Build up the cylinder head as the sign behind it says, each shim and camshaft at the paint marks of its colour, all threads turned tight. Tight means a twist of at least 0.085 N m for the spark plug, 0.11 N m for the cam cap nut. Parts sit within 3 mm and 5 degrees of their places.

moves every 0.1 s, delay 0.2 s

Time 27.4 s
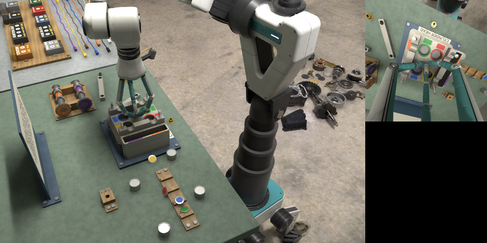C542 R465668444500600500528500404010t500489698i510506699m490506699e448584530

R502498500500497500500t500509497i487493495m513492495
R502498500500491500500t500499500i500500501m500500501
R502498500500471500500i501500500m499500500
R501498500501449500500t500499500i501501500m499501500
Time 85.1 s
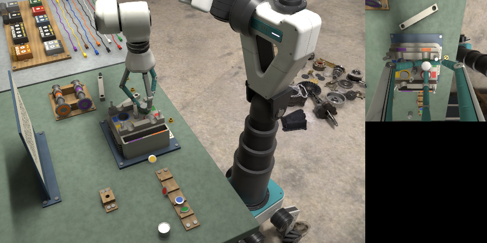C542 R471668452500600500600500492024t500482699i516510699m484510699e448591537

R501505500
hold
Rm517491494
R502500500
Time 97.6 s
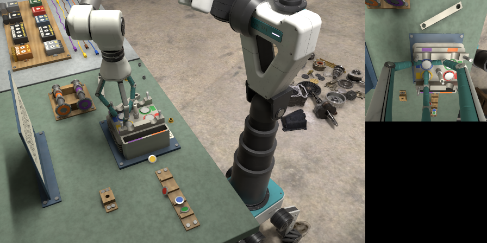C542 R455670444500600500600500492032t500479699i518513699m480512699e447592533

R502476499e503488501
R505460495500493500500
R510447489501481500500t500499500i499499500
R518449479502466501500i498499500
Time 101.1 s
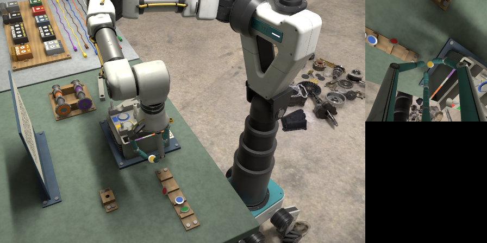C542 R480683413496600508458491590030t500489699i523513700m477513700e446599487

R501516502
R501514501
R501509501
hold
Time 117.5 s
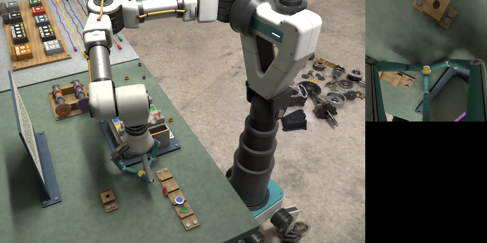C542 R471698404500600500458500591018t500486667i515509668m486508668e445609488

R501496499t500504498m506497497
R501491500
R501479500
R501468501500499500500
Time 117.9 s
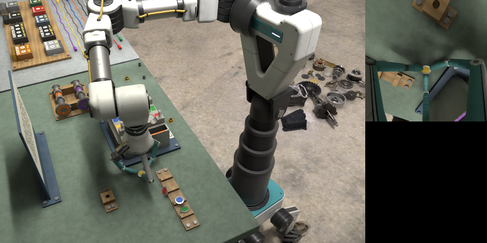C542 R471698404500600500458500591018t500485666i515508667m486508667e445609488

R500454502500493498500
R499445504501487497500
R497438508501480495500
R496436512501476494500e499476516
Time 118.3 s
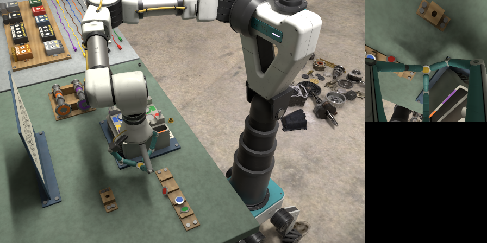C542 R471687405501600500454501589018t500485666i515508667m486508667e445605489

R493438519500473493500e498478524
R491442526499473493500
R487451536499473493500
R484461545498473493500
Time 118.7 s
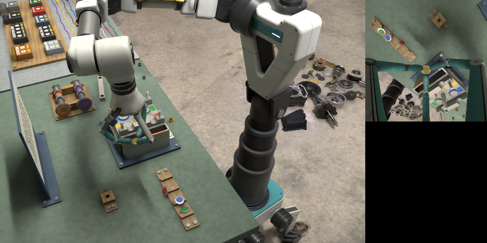C542 R470668408507600501435504576018t500485666i515508667m486508667e445597494

R482480552498473493500
R482499553498473493500
R485523543498473493500e499521544
R489540530497475493500
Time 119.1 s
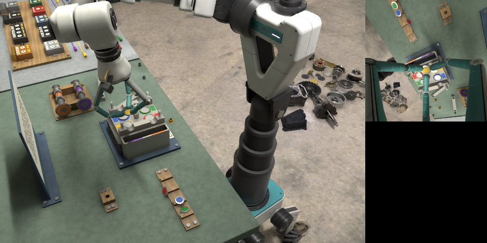C542 R464654425515599502413513548018t500485666i515508667m486508667e444595509

R494546516498482495500
R499542508
R501527502
hold
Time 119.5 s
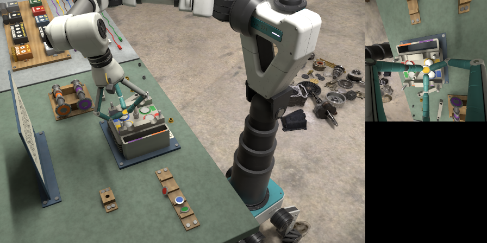C542 R460667435522597504405521523018t500485666i515508667m486508667e443602520

hold
hold
hold
R502502500
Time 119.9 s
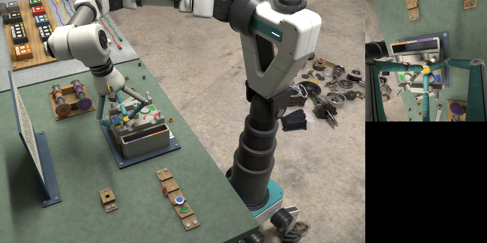C542 R460672435522597504405521522018t500485666i515508667m486508667e443606521

R502504500
R501507500
R501509500
R501509500
R501508500
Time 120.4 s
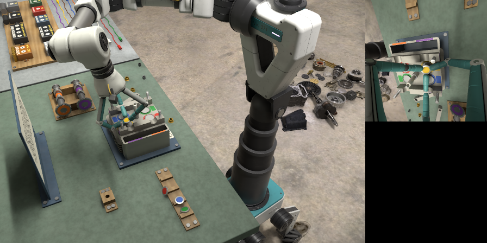C542 R460674436522597504405521522018t500485666i515508667m486508667e443606521

R502505500
hold
hold
hold
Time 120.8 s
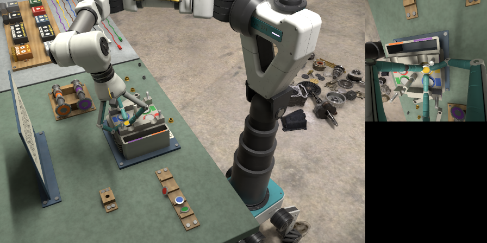C542 R460677436522597504405521522018t500485666i515508667m486508667e443608521

Rt500502500i497498499m503498499
Rt500499500i499500500m501500500
Ri501500500m499501500
Rt500498500i502501500m498501500
Rt500498500
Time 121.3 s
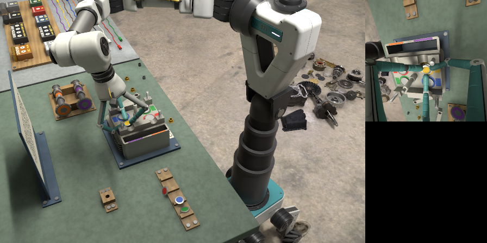C542 R460677436522597504405521522018t500485667i514508667m486508667e443608521

Rm498501500
Ri502501501
Ri502501501
R499492499i502502501
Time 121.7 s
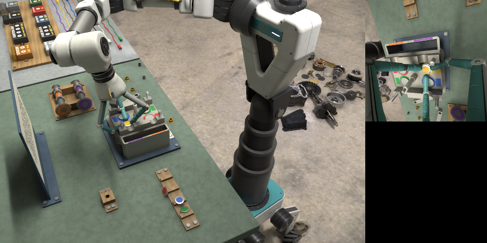C542 R461677436522597504405521522022t500483666i516508666m484509667e443608521

R497479498i502502501
R496463494t500499500i500501500
R499450488500499501500i499500500e500476489
R506449477499499503500t500499501i499499500
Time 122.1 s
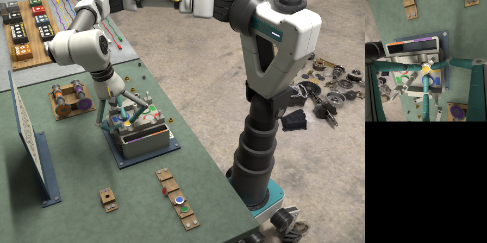C542 R460675435522597504405521522025t500483666i517510667m484509667e443607521

R518457465499498504500t500499501
R529472455499497504500
R536488450499497505500
R541500449499497505500
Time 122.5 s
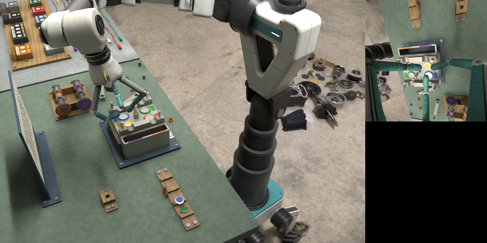C542 R461659429520598503404519521025t500481667i517510667m484509667e443599514

R543507449498498505500
R543509450498498505500e510497447
R543510449498498505500e513497447
R543512450498497505500e516498446
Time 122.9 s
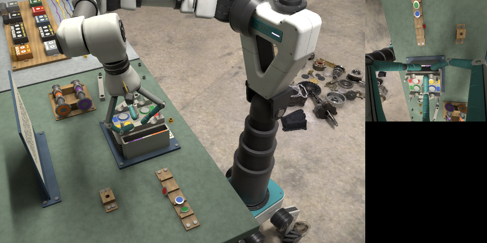C542 R473657412514599503402513517025t500481667i517509667m484509667e445596496

R543514450498497505500e519498447
R540521453498497505500e521505447
R537530457498498505500e521510452
R532540464498498505500
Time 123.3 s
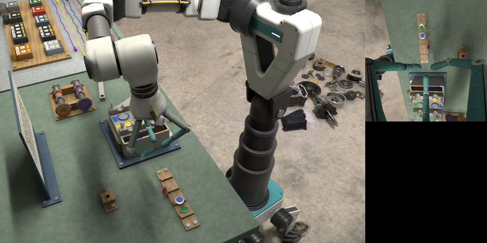C542 R486662394508600502401508514025t500481667i517509667m484509667e450595476

R525549473498497505500
R517550482
R510547490499498503500
R505535495
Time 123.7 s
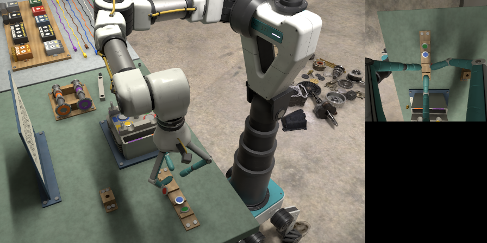C542 R497674381502600501401502511025t500481667i517509667m484509667e457599461

hold
R502507500
hold
hold
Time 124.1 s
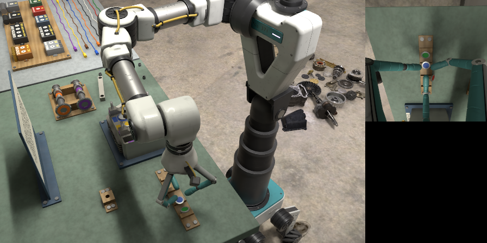C542 R499687378500600500400500509025t500481667i517509667m484509667e459605457

hold
R501501500t500498500i502501500m498502500
R500504501
R500511501t500498500m498501500
R501515501
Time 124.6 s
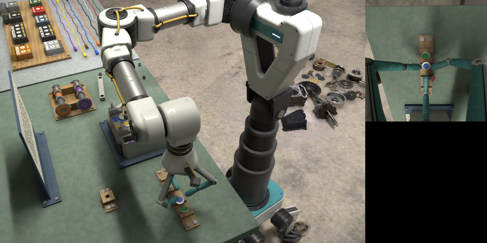C542 R499688378500600500400500509026t500481667i517510667m483509667e459606457

R501516500
R502513500
R501508500
hold
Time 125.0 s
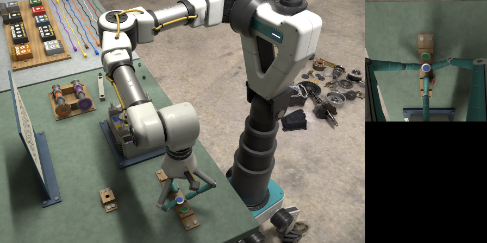C542 R498693379500600500400500509030t500479667i518510667m482511667e458608457

R501501500
hold
hold
hold
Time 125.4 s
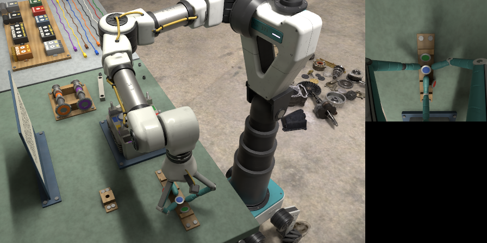C542 R498695379500600500400500509030t500479667i518510667m482511668e458609457

Rt500505500i496498500m504498500
hold
Rt500505500i496498500m504498500
Rt500499499i496498500m504498500
Rt500499499i496498500m504498500
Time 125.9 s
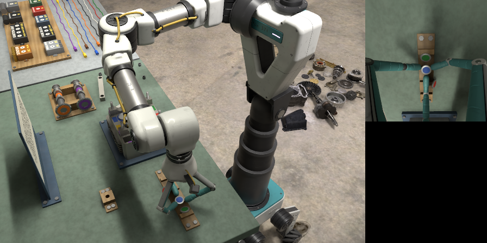C542 R499695379500600500400500509026t500480668i517510667m483510667e458610457

Rt500503498i499500499m501499499
Rt500506498i497499498m503499498
Rt500506498i496498497m504498497
R502497500t500504499
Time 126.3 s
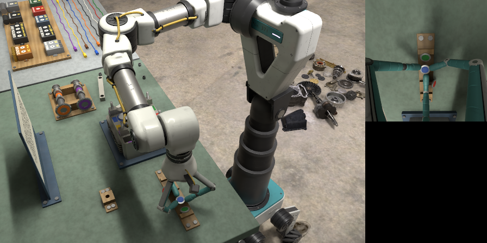C542 R498695379500600500400500509020t500480667i513507667m487507668e458609457

R501494500i495496497m505497497
R501485500t500504498
R500474502
R497461506500497500500
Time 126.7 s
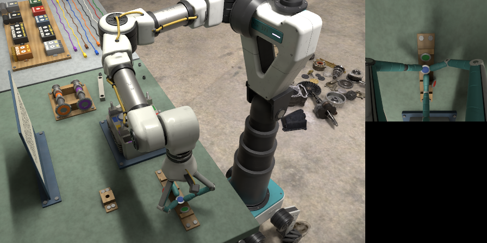C542 R498694379500600500400500509018t500484667i513508667m487508667e458609457

R493451513501490498500
R486447522502483497500
R480451532503478496500
R474459541503475496500
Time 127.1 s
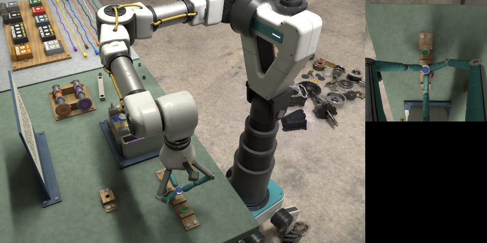C542 R497683381500600500400500506018t500484667i513508667m487508667e457604460

R469468547503474496500
R467477551503474496500e480494552
R466482553502475495500e482496554
R465484553502475495500
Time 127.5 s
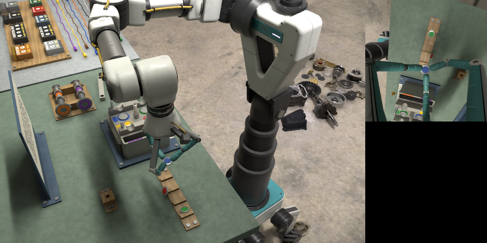C542 R489669393504600503403505478018t500484667i513508667m487508667e451598473

R465485554502475494500
R465485553502474494500t500505498i495497498m504497499
R465486553502474494500
R465488553501474494500
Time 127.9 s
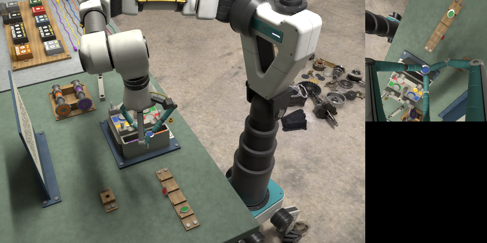C542 R477663412509599507414511451018t500484667i513508667m487508667e445597492

R465492554500474494500
R467503552500475494500
R471518546500475494500e501514543
R478531535501480495500e502515533
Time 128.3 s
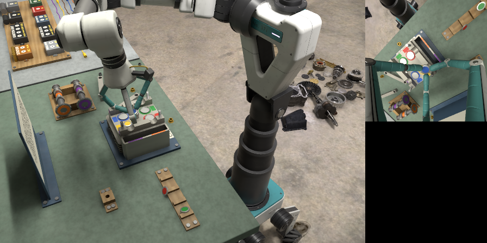C542 R466659428513599510431516430018t500484667i513509667m487508668e443599510

R487537520501487497500
R495531509
R499519503
hold
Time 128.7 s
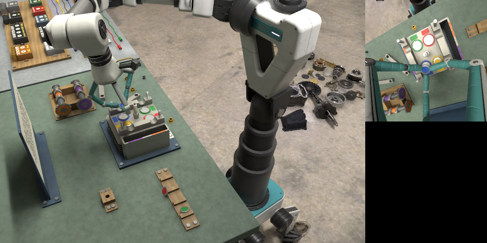C542 R456667444517598514454520413018t500484667i513509667m487508668e444604522

Rm505496497
hold
hold
R502501499498501502500
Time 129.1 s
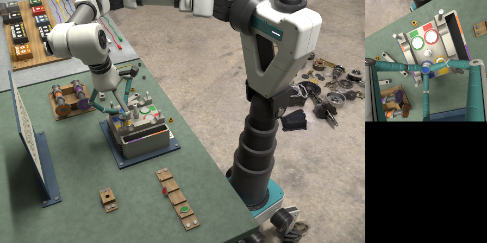C542 R456672445517597515456521413018t500484667i513509667m487508668e444606523

R502503498496502504500
R501506499497503504500
R501509499
R501510500
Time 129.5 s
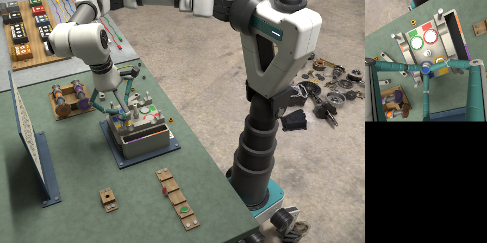C542 R456673445515598513455519413018t500484667i513508667m487508668e444606524

R501509500
hold
hold
hold
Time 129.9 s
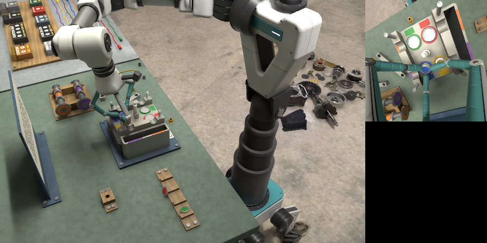C542 R456677445514598512453517413018t500484667i513508667m487508668e444608525

Rt500504498i497498498m504497498
Rt500501499i499499499m501499499
Rt500499500i501500500m499500500
Rt500498500i501501500m499501500
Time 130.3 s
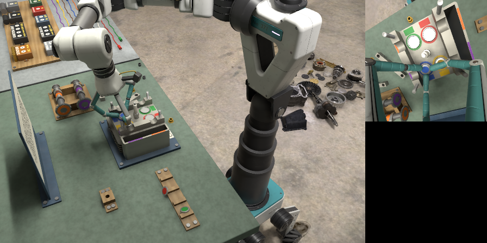C542 R456677445513598511453516413018t500484667i513508667m487508667e444608525

Rt500498500i502501500m498501500
Rm498502500
R501497499i502501500
R500485497
R499470494500501500500m498501500
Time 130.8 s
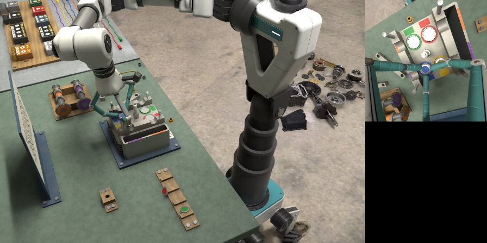C542 R456677445513598511453516413022t500482667i515509667m486508667e444608525

R502454486499508501500
R507449478498518502500t500499500
R517457465497531502500t500499500i501500500e499480480
R527473455497541501500t500499501
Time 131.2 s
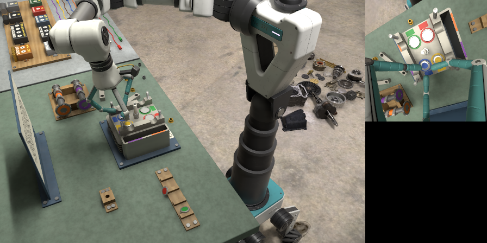C542 R455671443514598511452516414024t500482667i516510667m484510667e444605523

R534492449497546500500
R539506448496548499500
R541516449496549497500
R541519450496550496500e500507473
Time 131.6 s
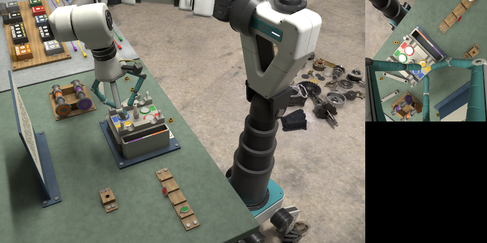C542 R460659431514599503424513437026t500480667i517510667m483510667e443599514

R540520450496550494500e501507472
R541520449496549492500
R541520449496549491500
R541521450497549489500
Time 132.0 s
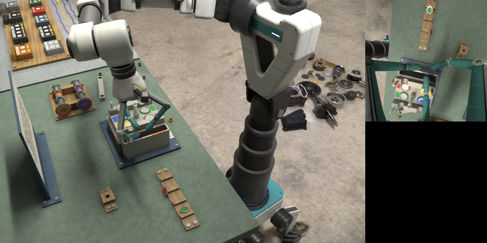C542 R475665410515598489401515495026t500480668i517510667m483510667e443601504

R540523450497548488500
R539525451497548486500
R537530453497547485500
R533534457497544485500e508521472
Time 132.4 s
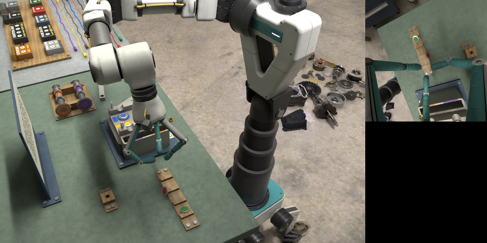C542 R487671394516596478412524542026t500480668i517510667m483510667e445605491

R527536465498533488500e508521476
R519533473498520493500
R512523484
R506511493499503499500
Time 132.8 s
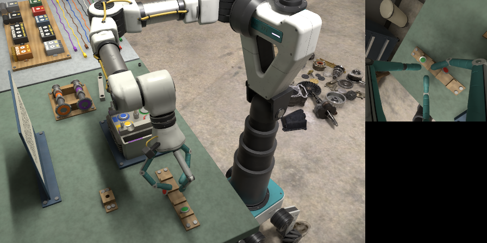C542 R499683376517592466455539580026t500480668i517510667m483510667e447611480

hold
hold
hold
hold
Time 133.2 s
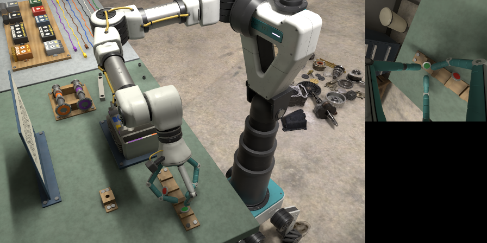C542 R502689372517591463462541583026t500480668i517510667m483510667e449615477

R501501499t500498500i502501500m498501500
R502504498499500500500
R503510496
R504514494
R504514494
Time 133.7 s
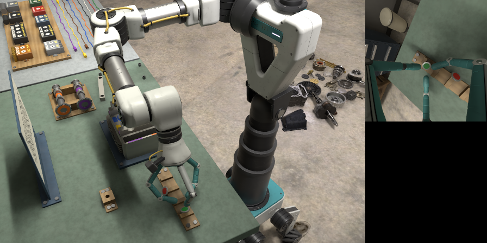C542 R502689372517591463462541583029t500479668i518511667m482511667e449615477

R504512494
hold
R503503498
hold
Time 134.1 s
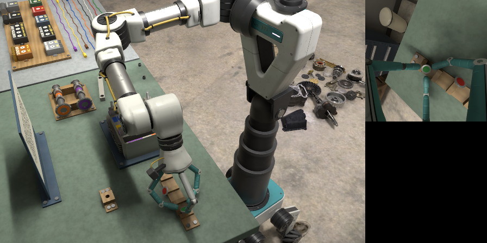C542 R503694370518591463462541583031t500478668i519511667m481511667e450618475

hold
hold
Rt500505500i496498500m504497500
hold
Rt500505500
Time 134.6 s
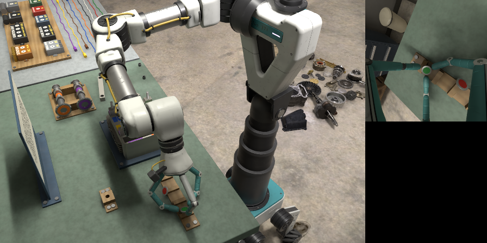C542 R503695370518591462462541583030t500479668i519511667m481511667e450619475

R501499500t500505500i496498501m504498501
Rt500505500i500500501m500500501
Rt500501499i498499499m502499499
Rt500502497i495497496m505497496
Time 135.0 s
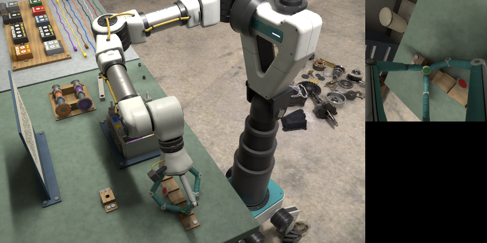C542 R503695370518591462462542583020t500485668i515509668m485508668e450619475

hold
R501498500t500503499i494497498m506497498
R500494502t500504499i494497498m506497498
R498486507
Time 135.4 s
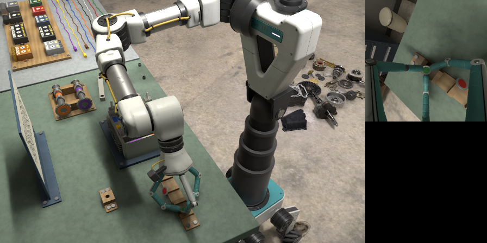C542 R503695370518591462462542583018t500486666i515508667m485508667e450619475

R495476515
R490467526503508499500
R486462538507522496500
R483460547511534494500
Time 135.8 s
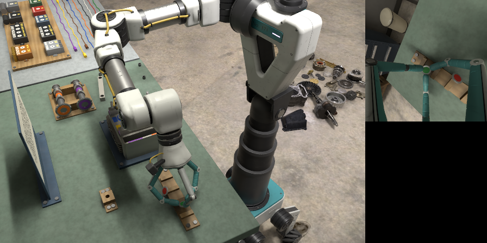C542 R502690373517591462463542583018t500486667i515508667m486508667e449617477

R481463553513541493500e491465536
R480466556513544494500
R480469557512545494500
R479470558510546495500
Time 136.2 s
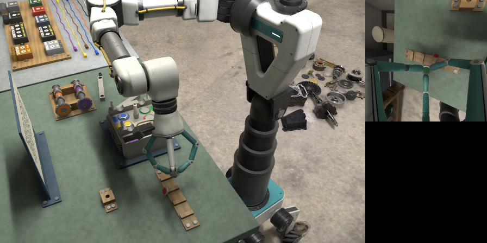C542 R495677389510594468500533595018t500486667i515508667m486508667e445607488

R479470558509546496500
R479471558508546497500
R480471558508547498500e503474544
R479472558507547499500
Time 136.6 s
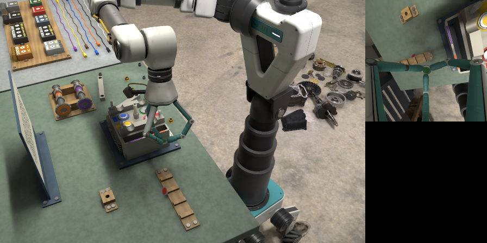C542 R488669407502597474545522586018t500486667i515508667m486508667e444597503

R479472558505547500500
R479476558504547502500
R479483559502547502500
R481501554501547503500
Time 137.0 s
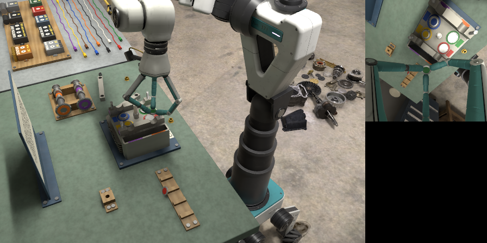C542 R479658430491598484588516545018t500486667i515508667m486508667e445588518

R484524545500546504500e506506531
R489540532500538504500
R494544517500525503500
R499536507
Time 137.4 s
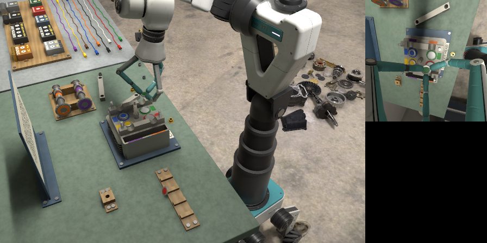C542 R471661449481598492598519493018t500486667i515508667m486508667e448587533

R501521502
hold
hold
hold
